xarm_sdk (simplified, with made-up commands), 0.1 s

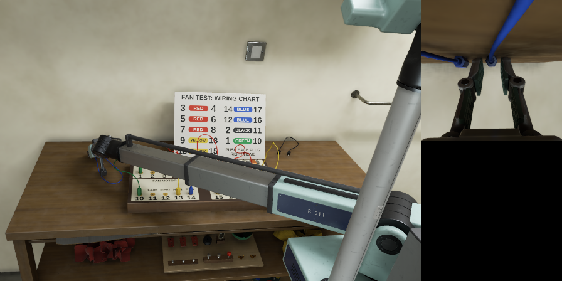R 850 826 20, 76 29 -58, -36 93 0, 23. Base. Camera -560 622 884, 85 -18 -49, -16 -98 9
arm.set_servo_cartesian([849.6, 826.0, 20.3, -180.0, 54.2, -159.1])
arm.set_gripper_position(206)
base.move(0.0, 0.0, 0.0)

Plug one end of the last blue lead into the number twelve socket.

arm.set_servo_cartesian([849.5, 826.2, 20.3, -180.0, 54.2, -159.1])
arm.set_gripper_position(2)
